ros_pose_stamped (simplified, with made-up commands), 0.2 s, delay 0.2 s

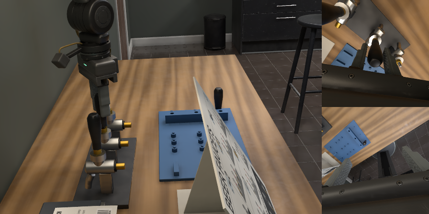R 457 20 511, 0 0 -100, 0 -100 0, 110. L 532 516 168, 0 0 -100, 78 -63 0, 34. Camera 67 1291 552, 35 -85 -40, -93 -36 -5
right_pose: {position: {x: 0.4566, y: 0.0201, z: 0.5109}, orientation: {x: 1.000, y: 0.000, z: 0.000, w: 0.000}}
right_gripper: {position: 0.1100}
left_pose: {position: {x: 0.5322, y: 0.5161, z: 0.1678}, orientation: {x: -0.903, y: -0.429, z: 0.001, w: 0.001}}
left_gripper: {position: 0.0340}

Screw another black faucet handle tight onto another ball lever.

right_pose: {position: {x: 0.4564, y: 0.0198, z: 0.5109}, orientation: {x: 1.000, y: 0.000, z: 0.000, w: 0.000}}
left_pose: {position: {x: 0.5318, y: 0.5160, z: 0.1682}, orientation: {x: -0.903, y: -0.430, z: 0.001, w: 0.001}}
left_gripper: {position: 0.0000}
